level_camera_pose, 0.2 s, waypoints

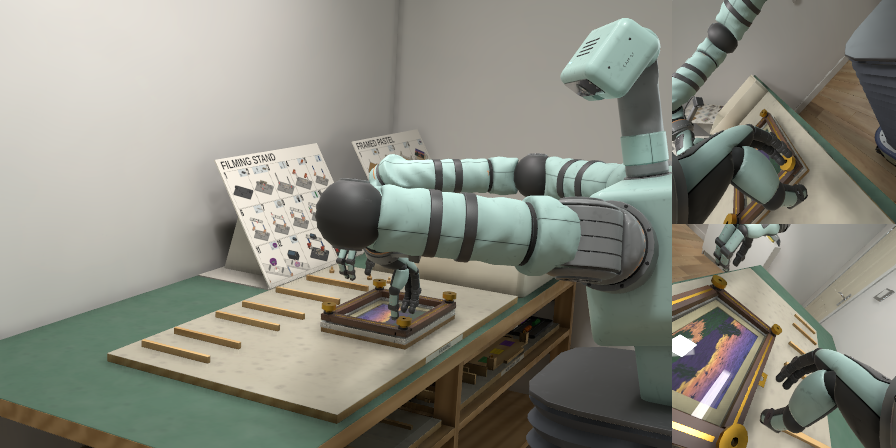R 62 469 1801, 0 100 0, -71 0 -70, 36, tips 13 15 105, 20 63 105, 5 63 105. L 128 465 1545, 0 100 0, -50 0 -87, 36, tips 13 -15 104, 20 -64 105, 5 -64 105. Base. Camera 560, 1 20 98, 100 -4 0
R516617700500600500429500430036t500500500i500500500m500500500 L532616636500600500450500413036t500500500i500500500m500500500 B500500500

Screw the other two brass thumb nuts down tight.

R516617700500600500429500430037
